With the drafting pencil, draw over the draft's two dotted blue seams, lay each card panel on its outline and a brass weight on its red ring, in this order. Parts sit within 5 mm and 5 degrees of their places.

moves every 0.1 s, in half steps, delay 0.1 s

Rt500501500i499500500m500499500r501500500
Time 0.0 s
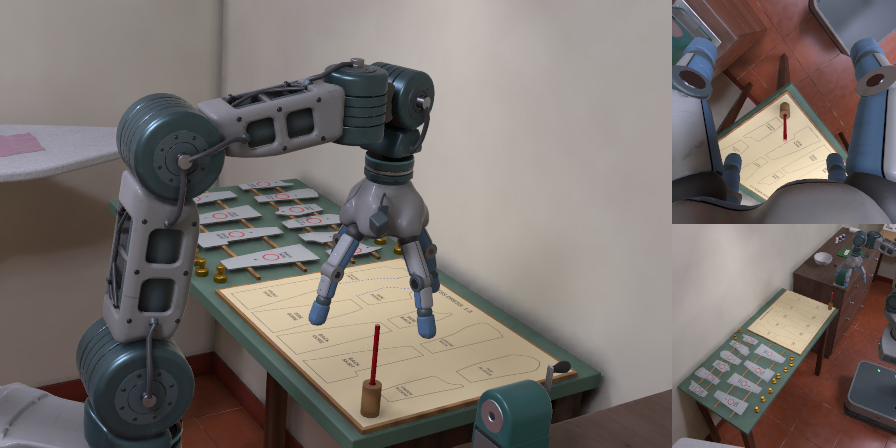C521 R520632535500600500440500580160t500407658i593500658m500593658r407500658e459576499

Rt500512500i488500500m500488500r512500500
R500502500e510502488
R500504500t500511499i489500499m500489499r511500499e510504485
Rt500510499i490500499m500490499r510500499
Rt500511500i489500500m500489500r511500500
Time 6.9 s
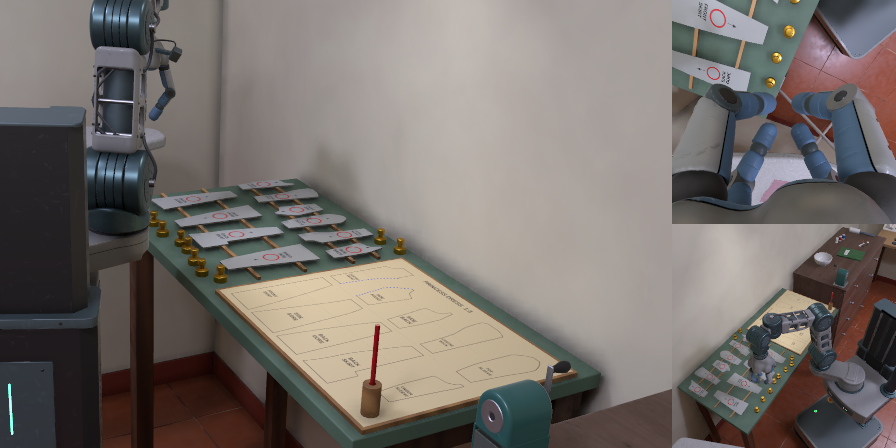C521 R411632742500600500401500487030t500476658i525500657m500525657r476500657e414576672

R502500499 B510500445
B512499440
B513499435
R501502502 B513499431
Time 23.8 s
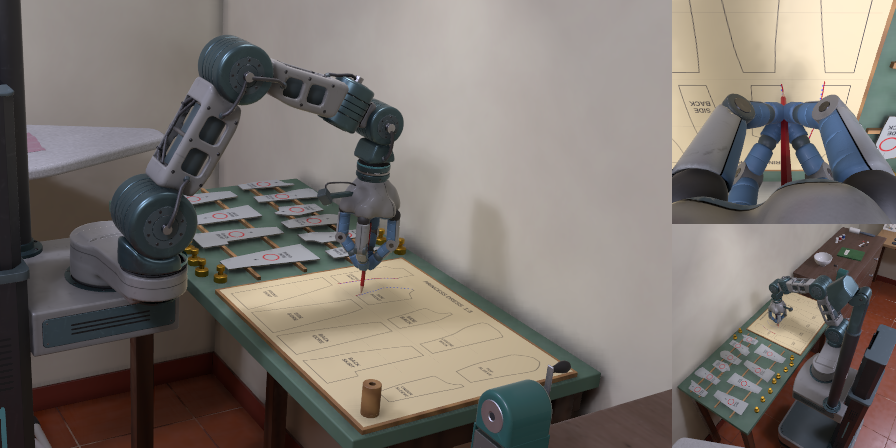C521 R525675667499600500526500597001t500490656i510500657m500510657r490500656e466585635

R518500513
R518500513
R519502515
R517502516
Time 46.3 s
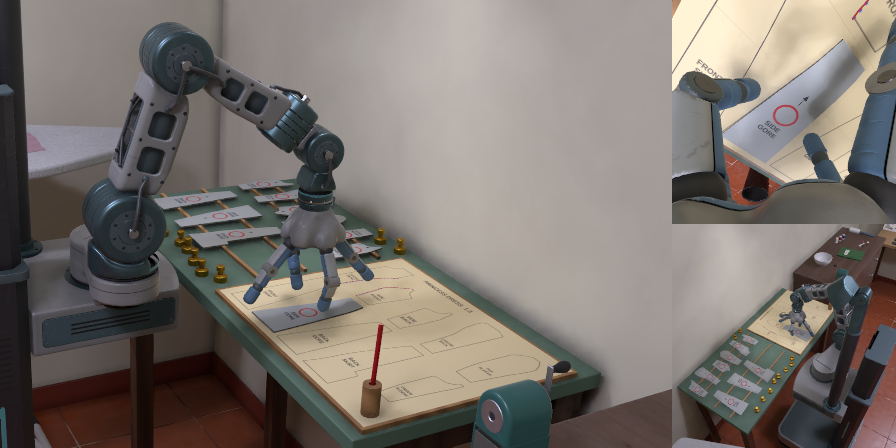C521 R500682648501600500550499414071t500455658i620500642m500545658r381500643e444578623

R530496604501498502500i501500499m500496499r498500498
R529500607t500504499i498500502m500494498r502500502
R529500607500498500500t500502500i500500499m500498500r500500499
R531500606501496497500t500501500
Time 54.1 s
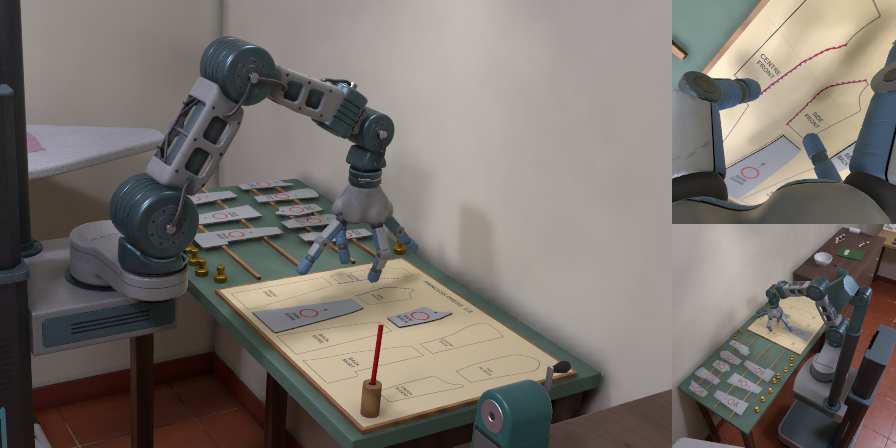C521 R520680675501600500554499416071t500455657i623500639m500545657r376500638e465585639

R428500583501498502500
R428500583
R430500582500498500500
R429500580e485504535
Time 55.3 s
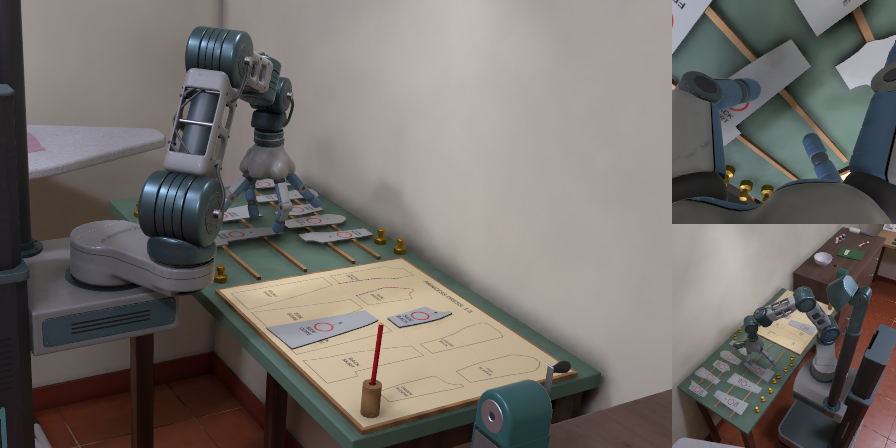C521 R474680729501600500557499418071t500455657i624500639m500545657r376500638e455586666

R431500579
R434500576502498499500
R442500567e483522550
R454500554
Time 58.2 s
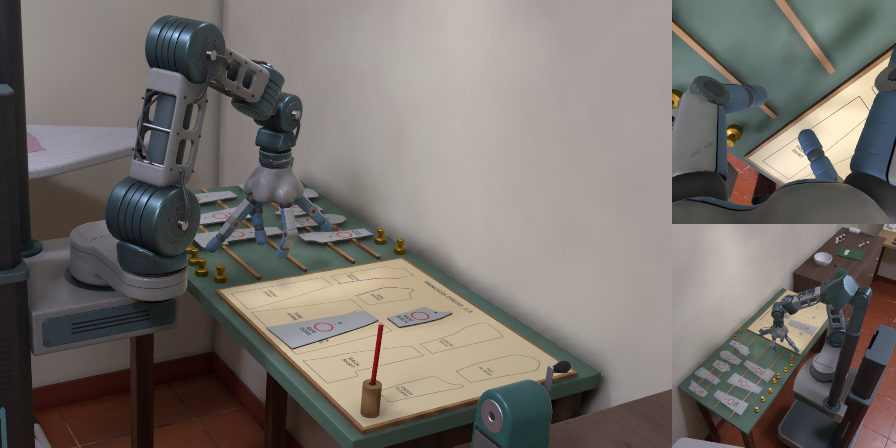C521 R482678684500600501553500415055t500463658i624500638m500537657r376500638e445577633

R542500403
R542500403
R543500405499502498500
R541500411499504498500
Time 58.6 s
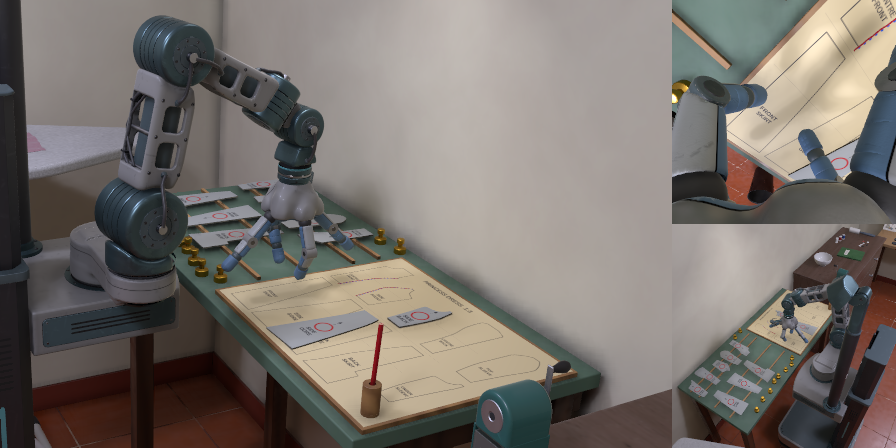C521 R491678663500600501552501415055t500463658i624500638m500537657r376500638e442576625

R534500423
R528500438498502501500
R520500456
R512500471
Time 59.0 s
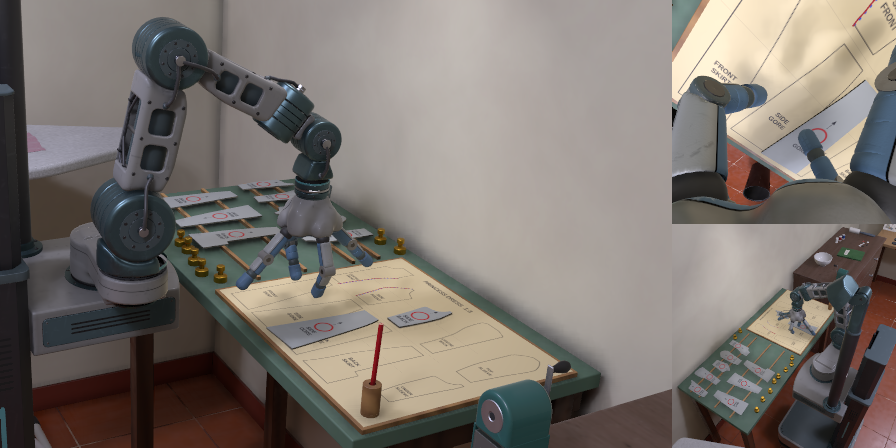C521 R499678645500600500550501413055t500463657i624500638m500537657r376500638e442577620

R507500487
hold
hold
hold
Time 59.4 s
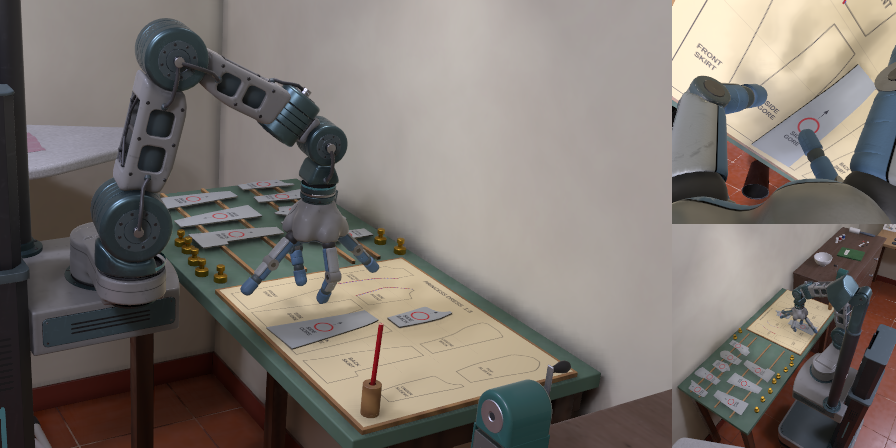C521 R500678642500600500550500413055t500463657i624500638m500537657r376500638e442577620

R506498486500498500500
R515498469500496500500
R523500454500494500500
R527502445500494500500
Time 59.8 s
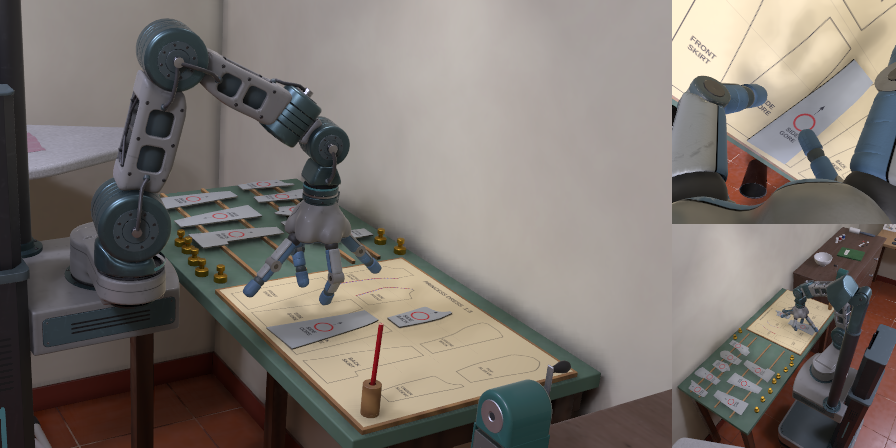C521 R502678639500600500551500414055t500463658i624500638m500537657r376500638e442577619

R523500454499496498500e508510489
R515500469499496498500
R506498486
hold
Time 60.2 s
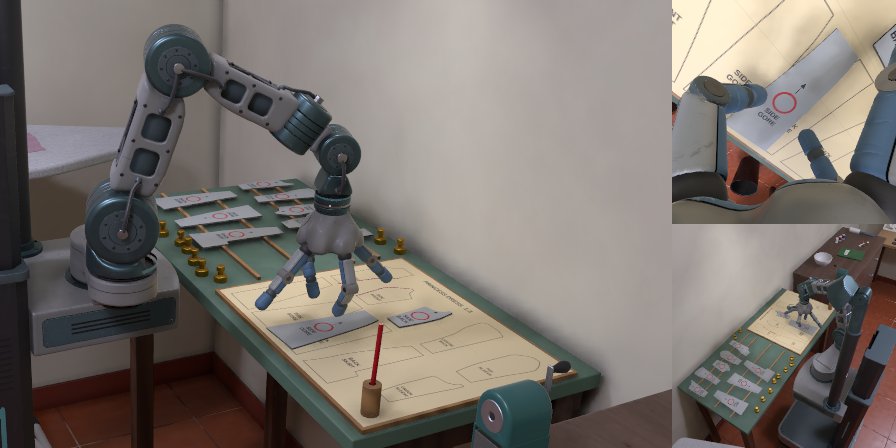C521 R507678629500600500555500416055t500463657i624500638m500537657r376500638e444578617

R500500500
R500500500
R500502500
R500512500
R500526500
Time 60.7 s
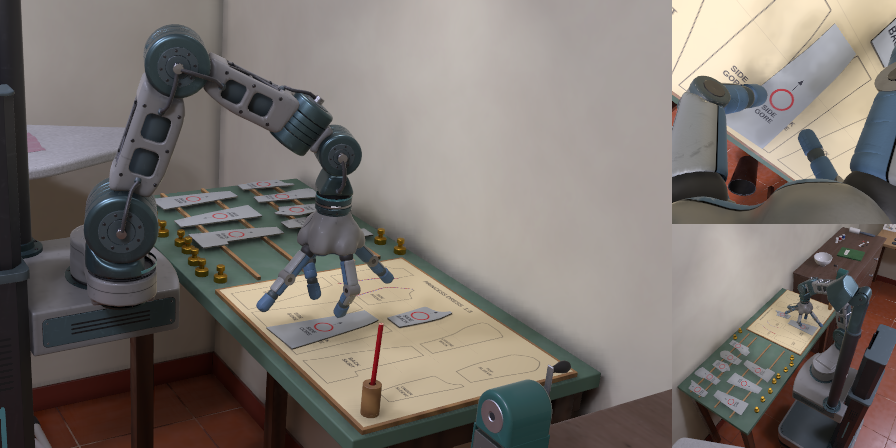C521 R507678629501600500555500416055t500463657i624500638m500537657r376500638e444578617

R500534500
R500536500
R500530500
R498522501
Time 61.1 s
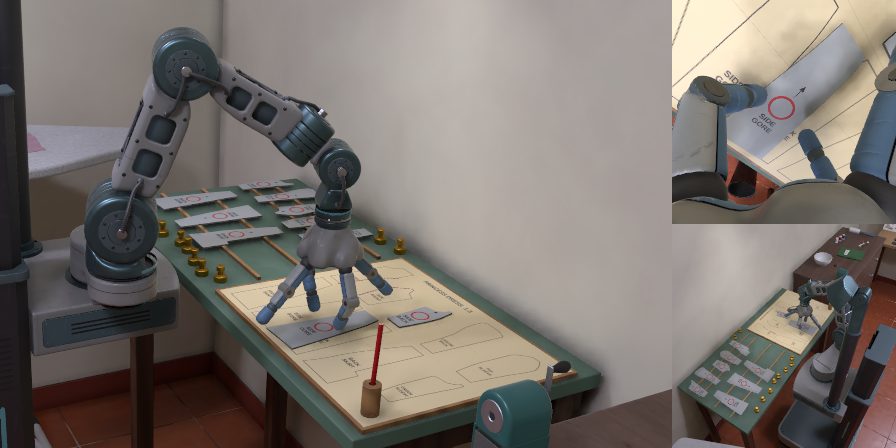C521 R507685629500600500555500416055t500463657i624500638m500537657r376500638e447580618

hold
R500502500
Rt500505500m500495500
hold
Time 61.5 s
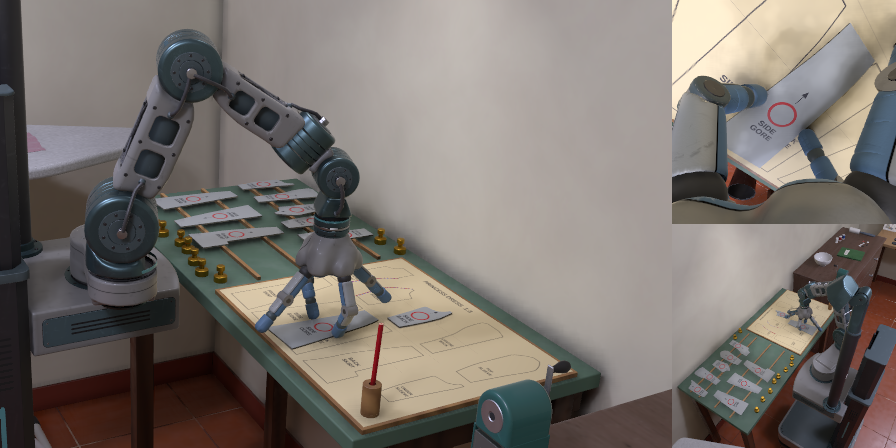C521 R507687629501600500555500416055t500463657i624500638m500537657r376500638e449580618

Rt500505500m500495500
Rt500505500m500495500
Rt500505500m500495500
Rt500500499m500495500
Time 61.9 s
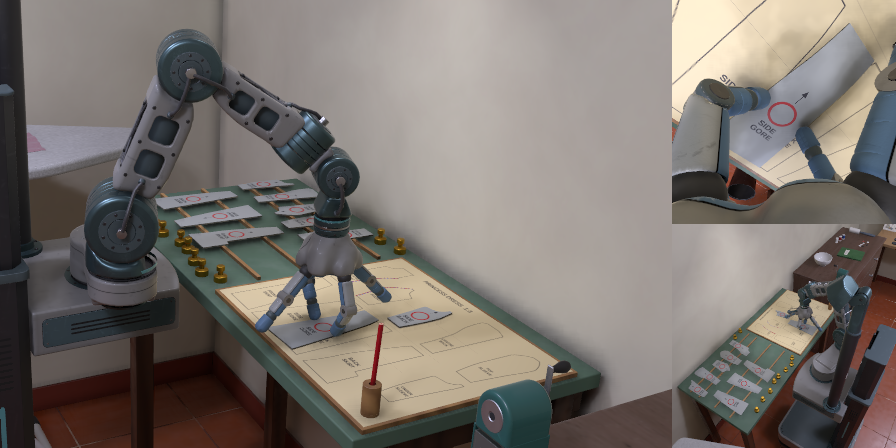C521 R507687629501600500555500416045t500468658i624500638m500532658r376500638e449580618

Rt500503498i498500501m500495498r501500501
Rt500506498i494500505m500492497r504500504
Ri493500506r507500506
Ri493500505r507500506
Rt500506498i493500505r507500505
Ri493500505r507500505
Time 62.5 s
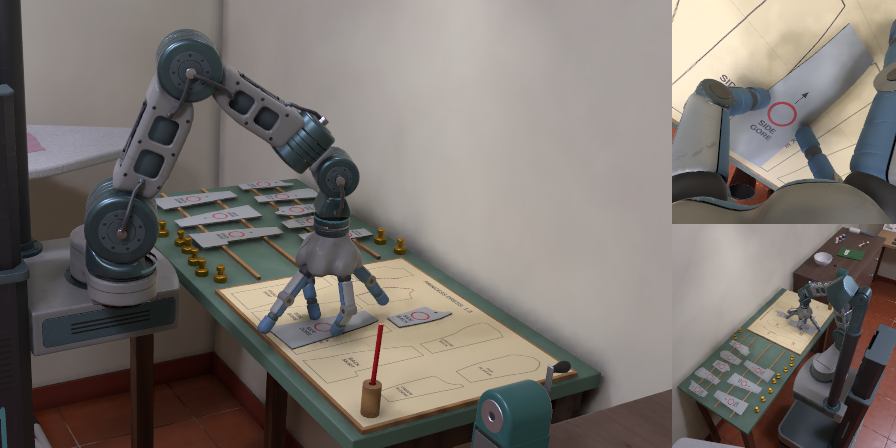C521 R507687629501600500555500416045t500468658i618500643m500532658r381500643e449580618

Rr507500505
R500500500i496500503r507500505
R500490500i495500503r507500505
R499476503i495500503r505500503
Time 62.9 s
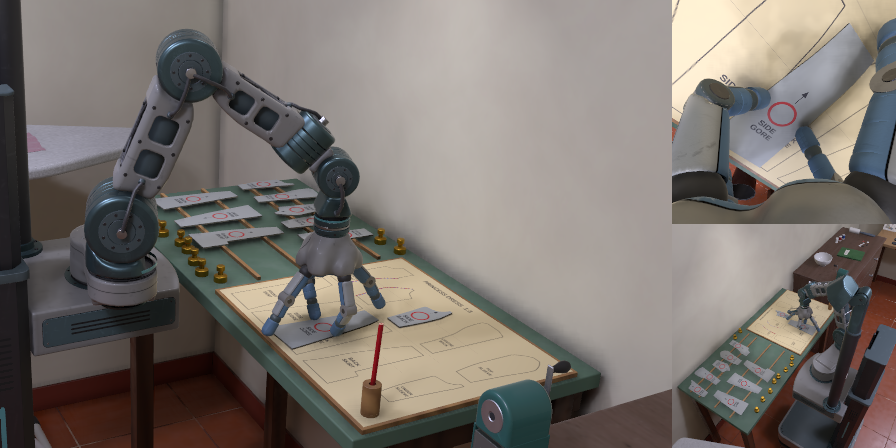C521 R507687629501600500555500416045t500468658i611500648m500532658r389500649e449580618

R493466513500502500500
R485464528501504502500i497500502r501500500
R477478546501506502500i497500502r502500501
R471496556500508500500
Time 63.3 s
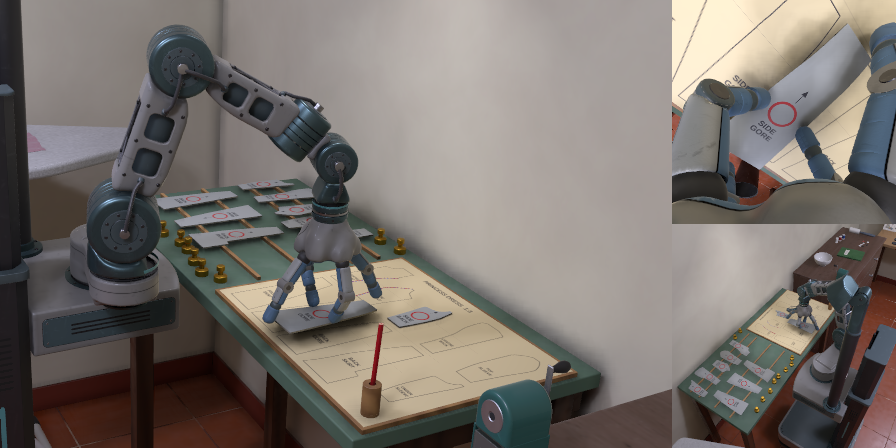C521 R505680633500600500553500415045t500468658i606500651m500532658r394500651e444578619

R474518550498506501500
R483532532500504500500
R492534515
R496524505
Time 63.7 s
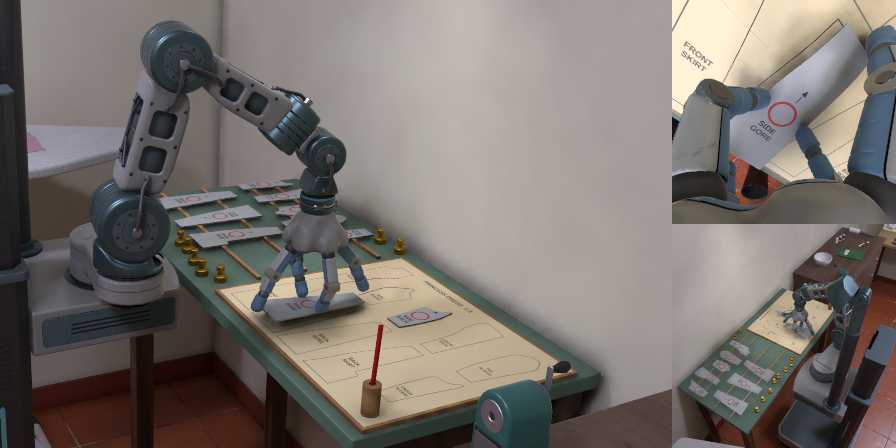C521 R500684642500600500550499413045t500468658i605500652m500532658r396500652e444578621

R500512500
hold
hold
R500500500
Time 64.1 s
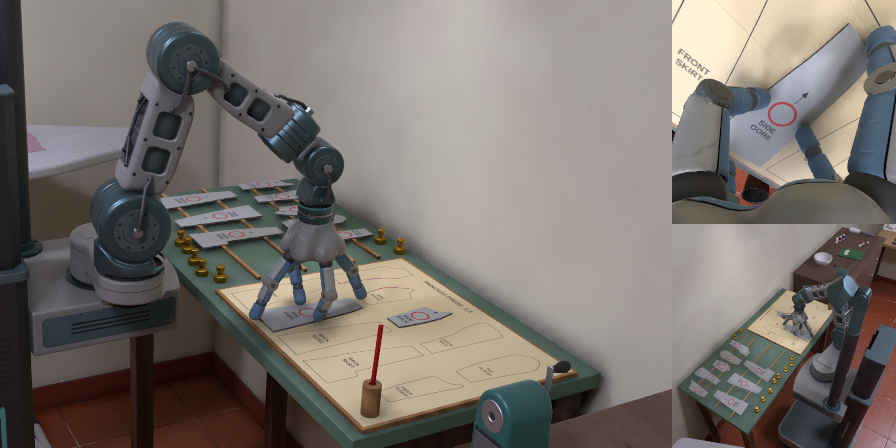C521 R500687642500600500550500413045t500468658i605500652m500532658r396500652e446578622

hold
Rt500503499i505500497m500495498r495500497
Rt500499500i512500493m500500499r486500491
Rt500496500i514500490m500503500r486500490
Ri514500490m500504500r486500490
Ri509500492r491500493
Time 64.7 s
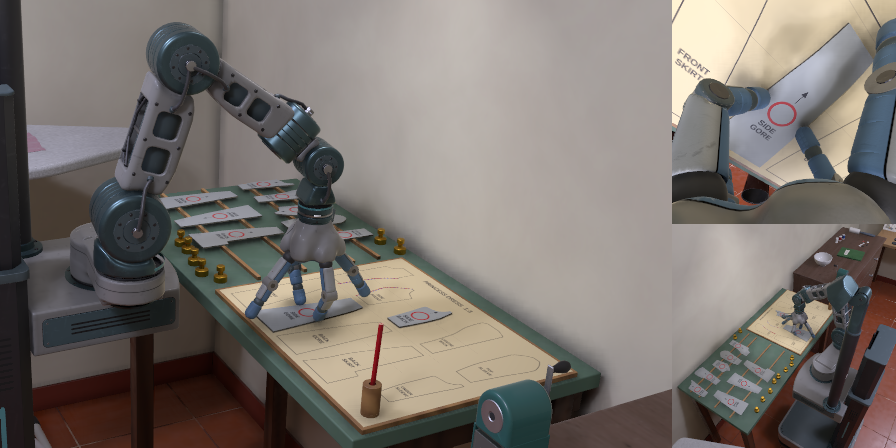C521 R500687642500600500550500413047t500467658i614500646m500532657r385500646e446578622

Ri506500494r494500494
hold
R500498500
R499486503
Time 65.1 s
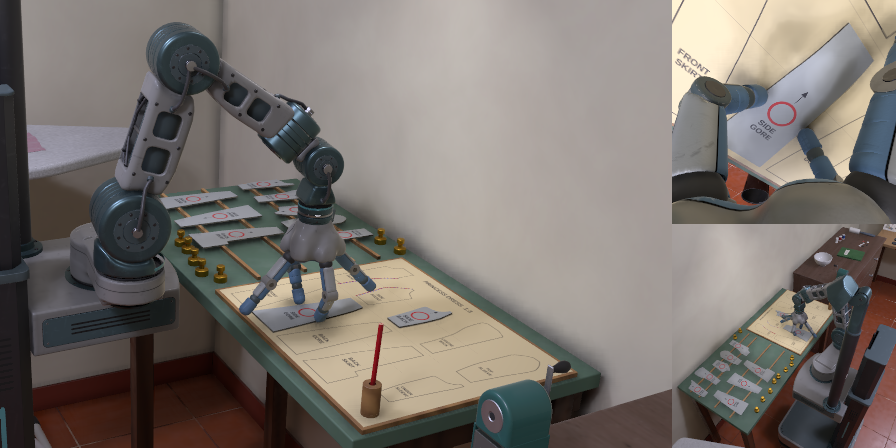C521 R500687642500600500550500413053t500464658i623500639m500536658r377500639e446578622

R496474509
R486472530
R477476555t500494500m500505500
R467484579t500491500m500509500
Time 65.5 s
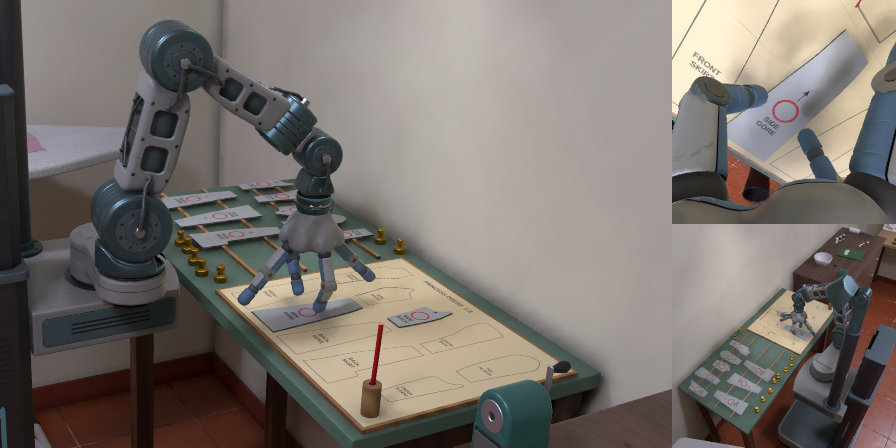C521 R498683645501600500550500413053t500464658i624500638m500536658r376500638e443577621

R459490594498498501500
R457494599e503504528
R456498600501496502500
R455500599503496501500
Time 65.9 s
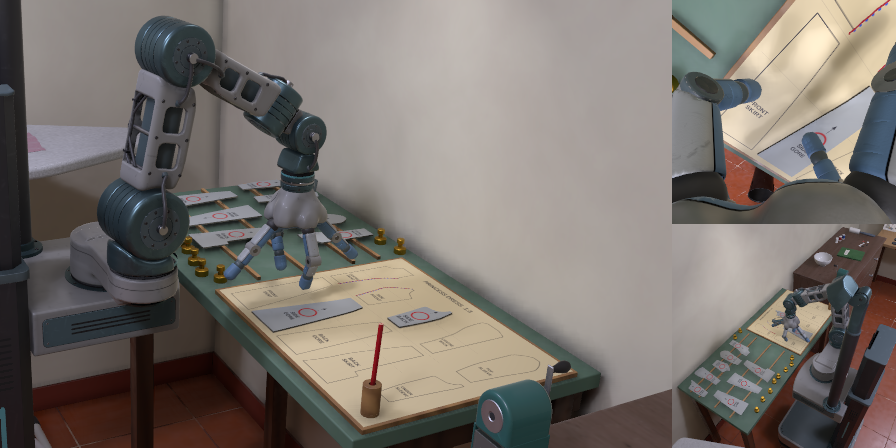C521 R490680664501600499550499414070t500455658i624500638m500544658r376500638e442577626

R457502599501496502500
R457502599501496502500
R456500600
R456500600502496499500
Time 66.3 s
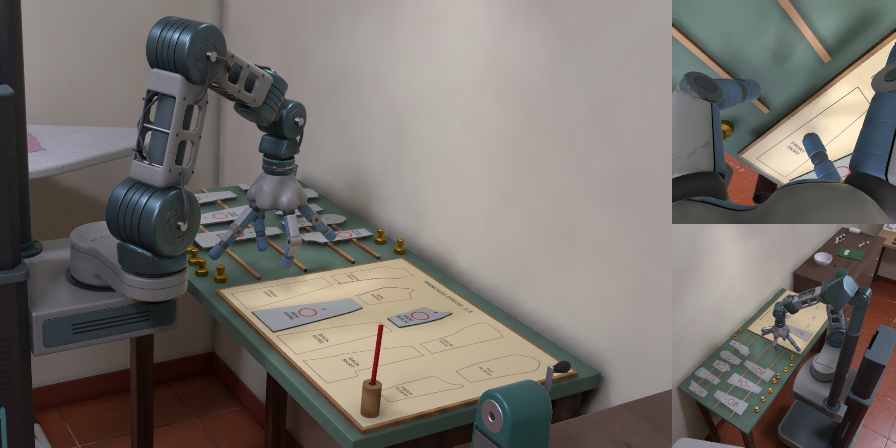C521 R481680686500600499553499415071t500455658i624500638m500545658r376500638e446578635

R457500599
R457500599500496500500e510516565
R457500599
R455500599503496501500
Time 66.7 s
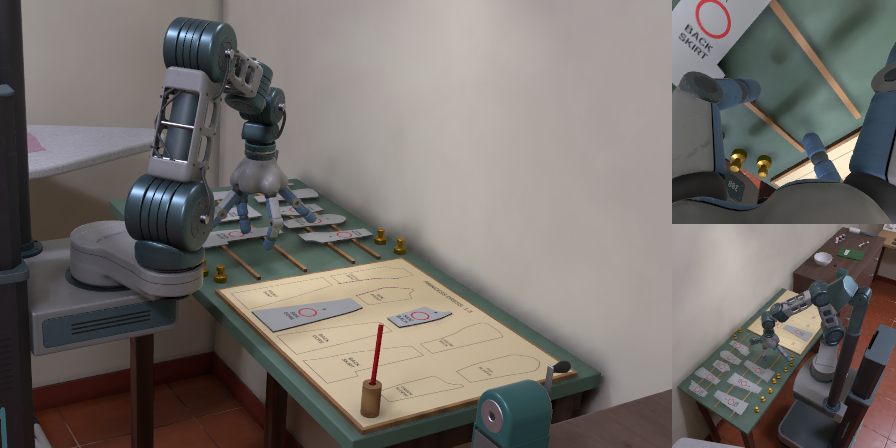C521 R471680707500600499555499416071t500455658i624500638m500545658r376500638e450580648

R457500599503496501500
R457500599
R457500599500498500500
R458500597502496499500
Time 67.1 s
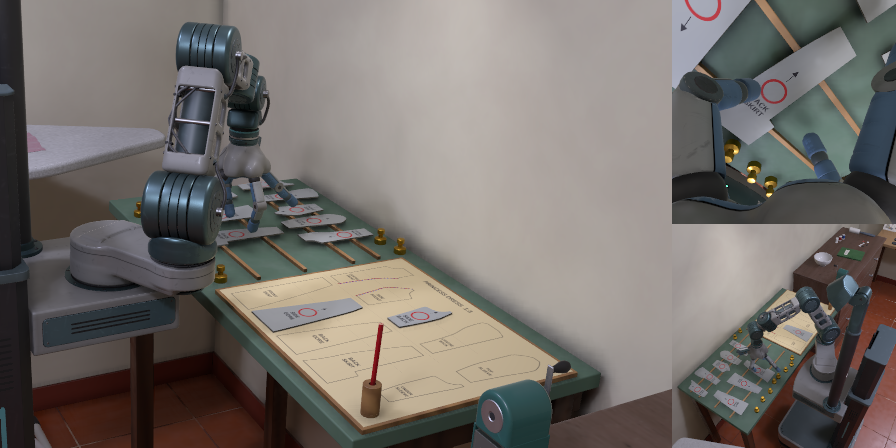C521 R462680729500600499556499417071t500455658i624500638m500545658r376500638e452585665

R460500591
R465500580e493532565
R471500565501498502500e496528552
R479500545
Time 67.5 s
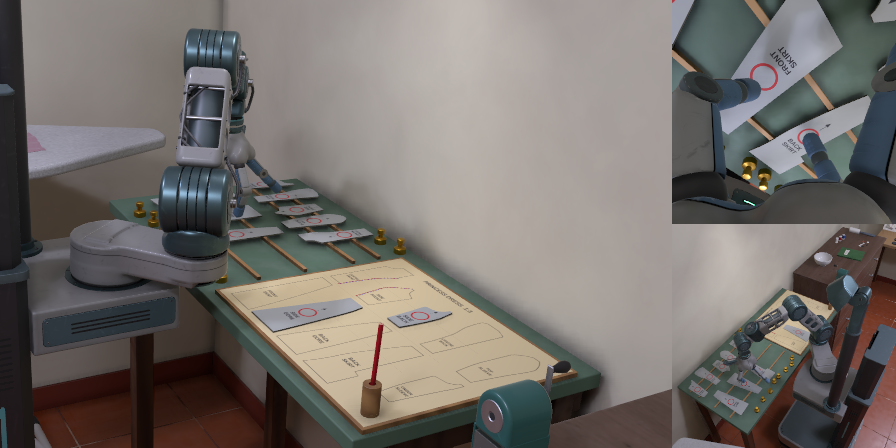C521 R452680750500600499558499418071t500455658i624500638m500545658r376500638e451592684

R488500529
R494500514502500499500
hold
hold
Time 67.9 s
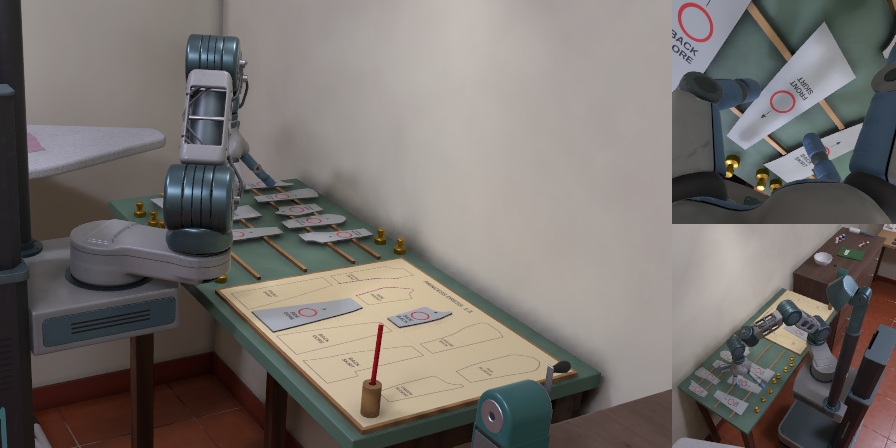C521 R450680756500600500558500419071t500455658i624500638m500545658r376500638e451593687

hold
R502512499
R500526500
R500536500
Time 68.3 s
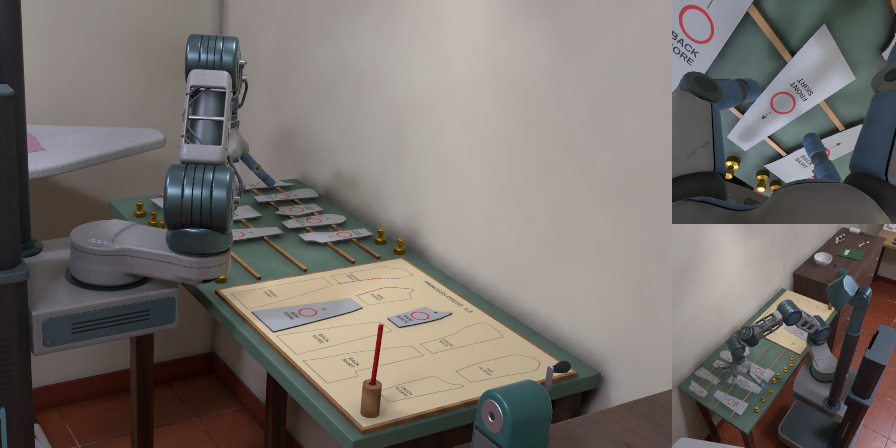C521 R450681756500600500558500419071t500455658i624500638m500545658r376500638e451593687

R500536500
R500530500
R500520500t500505500m500494500
R500510500
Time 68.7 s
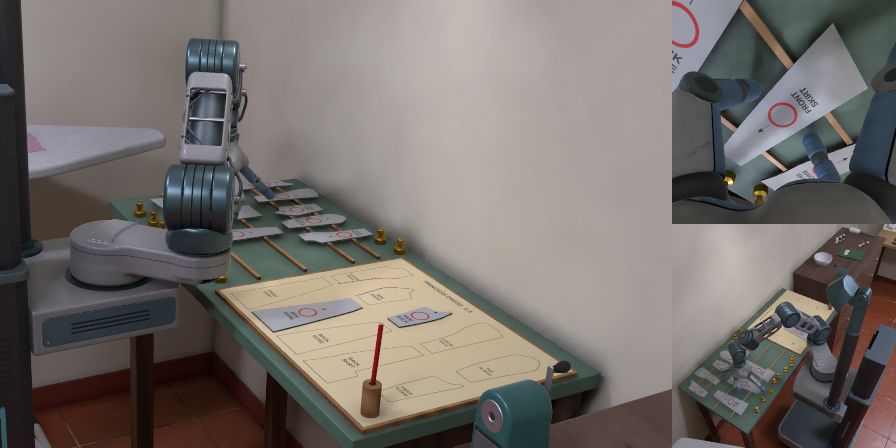C521 R450688756500600500558500419071t500455658i624500638m500545658r376500638e450595689

Rt500505500
Rt500505500m500494500
Rt500505500m500494500
Rt500505500m500494500
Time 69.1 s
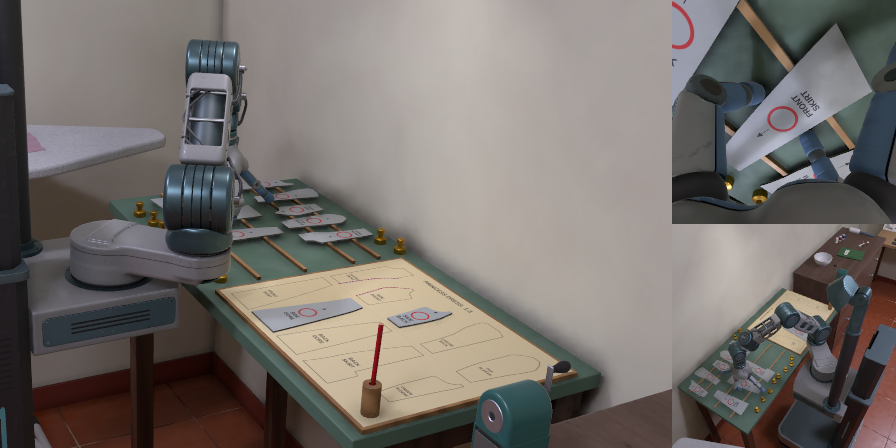C521 R450690756500600500558500419059t500461658i624500638m500539658r376500638e450596690

Rt500502499m500496499
Rt500503499i497500502m500494498r503500502
R500498500i496500504r504500504
R502486499t500505499i494500505m500493498r506500505
R502472495500498500500i493500505r507500505
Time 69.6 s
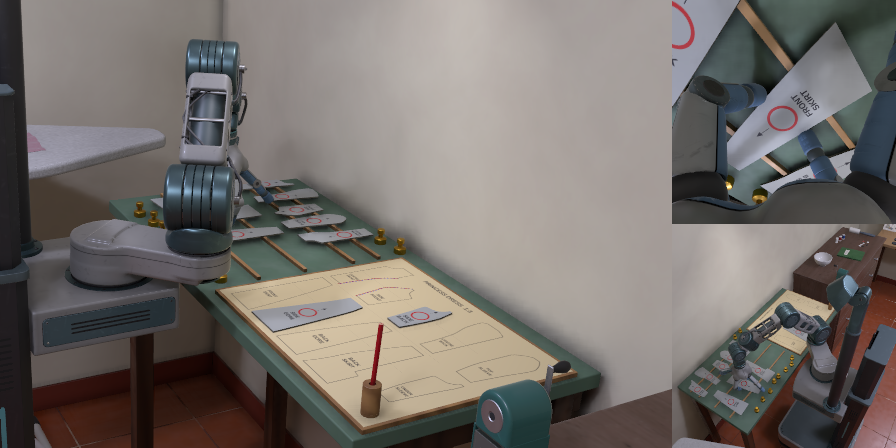C521 R450689756500600500558500419055t500463658i621500641m500537658r379500641e450596690

R508462477500490500500
R516460458500480500500i494500504r506500504
R522468443500464500500
R525482440500452500500
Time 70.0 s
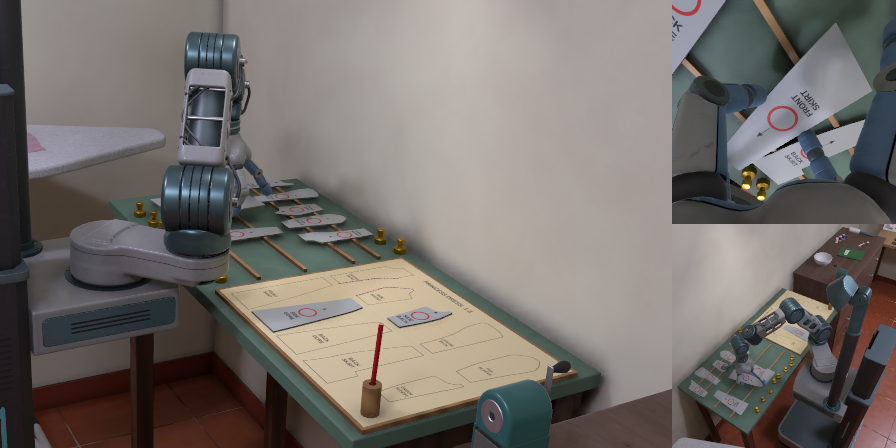C521 R452681750500600501567500426055t500463658i614500646m500537658r386500646e451591684

R522492443498446501500
R521496446498444501500
R520498449500442500500
R520498449500442500500i499500501r501500501
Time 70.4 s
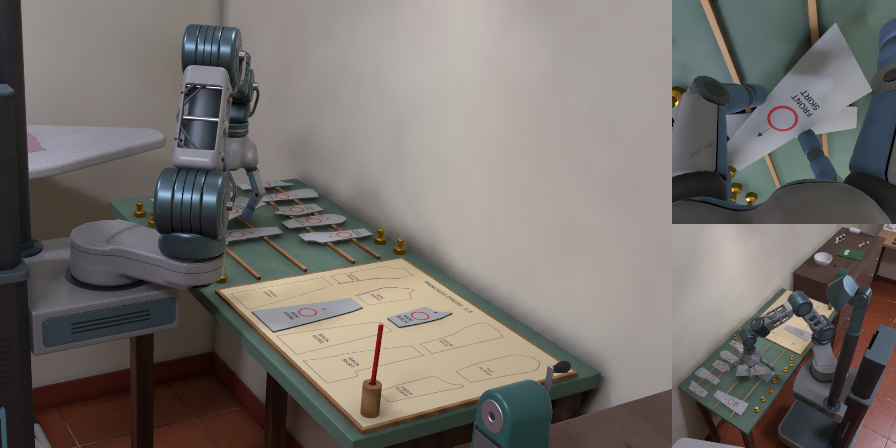C521 R458680736500600501593500464055t500463658i613500647m500537658r387500647e452585670

R520498449497444499500
R520500449497444499500e496492459
R520500449500444500500
R521498446500444500500
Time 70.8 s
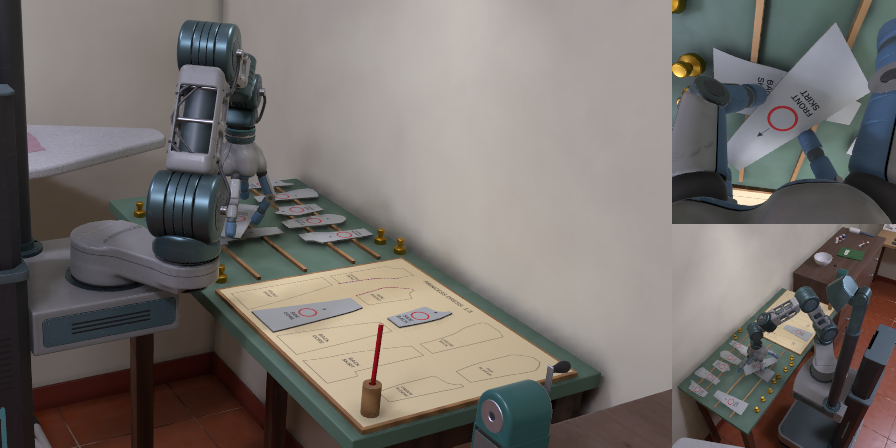C521 R462680726500600500600500501055t500463658i612500648m500537658r388500648e451583663

R522500448500444500500
R520500449498444501500
R520500449498444501500
R520500449499442498500
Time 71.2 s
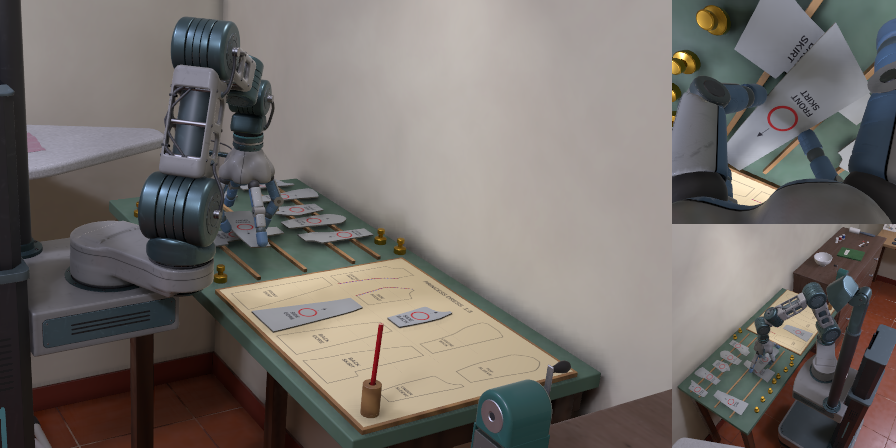C521 R466679715500600500591500542055t500463658i612500648m500537658r388500648e451580654

R520500449499442498500
R519500447500444500500
R520500449498444501500
R520500449498444501500
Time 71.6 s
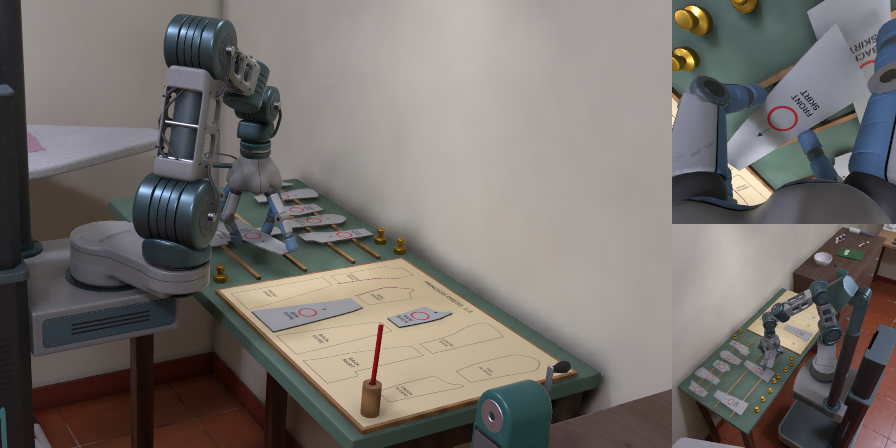C521 R471680703500600501565500576055t500463658i612500648m500537658r388500648e450578645

R520500449500444500500
R519500447499444498500
R519498447499444498500
R520500449500442500500
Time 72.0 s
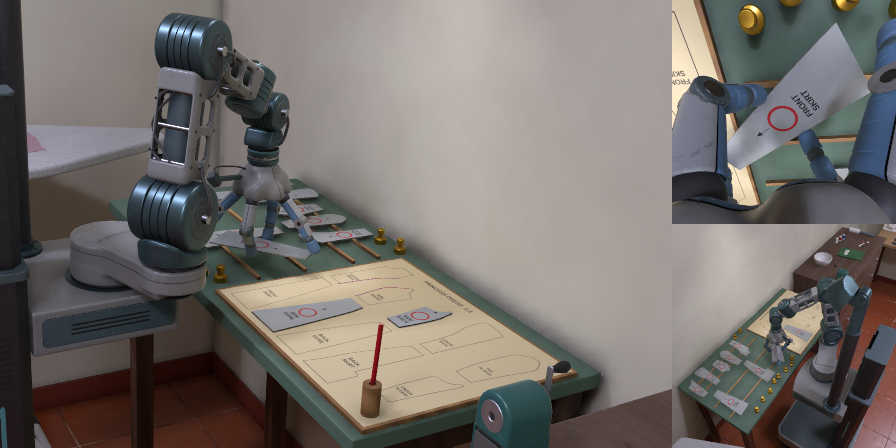C521 R475680692500600500528500596055t500463658i612500648m500537658r388500648e448577638

R520500449500442500500
R520500449497444499500
R520500449497444499500
R522502448500444500500
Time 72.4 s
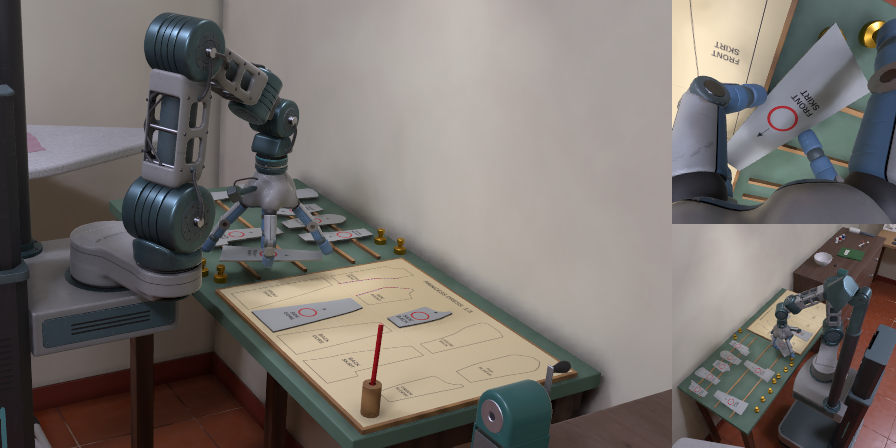C521 R479680681500600500485500599055t500463658i612500648m500537658r388500648e445576631

R522506443500444500500
R523510440499448498500
R522518443499462498500
R519528449500476500500
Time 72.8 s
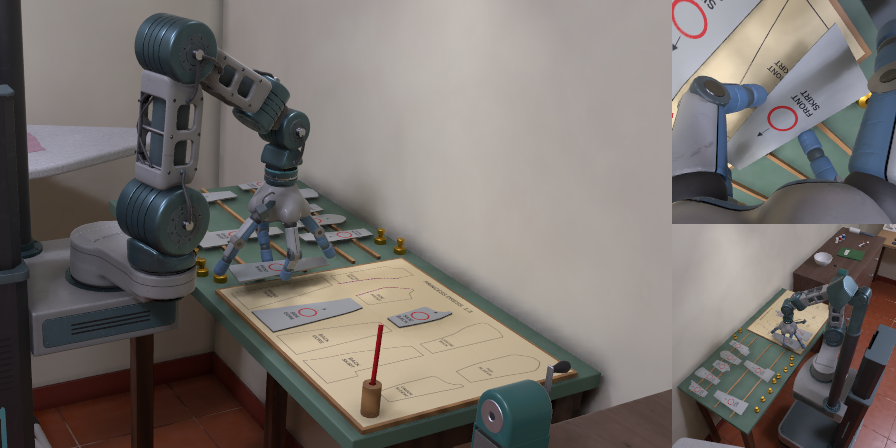C521 R484681669500600501448499586055t500463658i612500648m500537658r388500648e443576626

R512530471500488500500
R503526489
R500514500
R500504500499500498500
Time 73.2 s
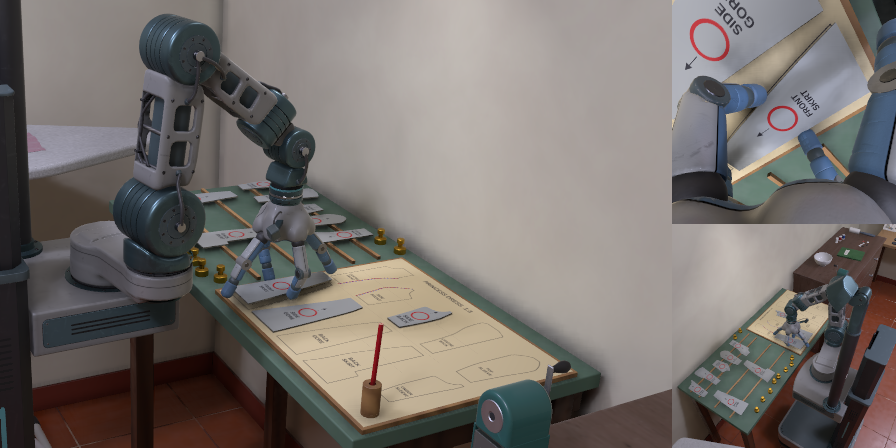C521 R486687663500600501442499581055t500463658i612500648m500537658r388500648e444576626

hold
hold
Rt500503499m500495499
Rt500501500m500498500
Rt500499500m500501500
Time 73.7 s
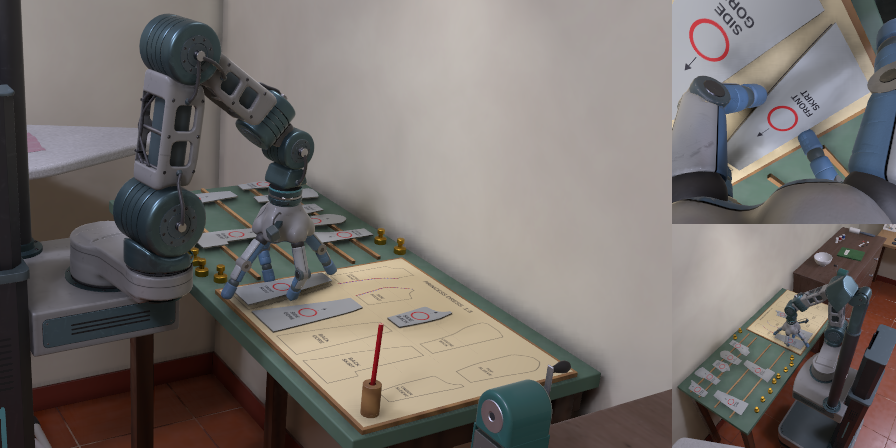C521 R486687663500600500442500581055t500463658i612500648m500537658r388500648e444576627

Rt500497500m500503500
Rt500496500m500504500
hold
Rt500499500i505500496r495500496
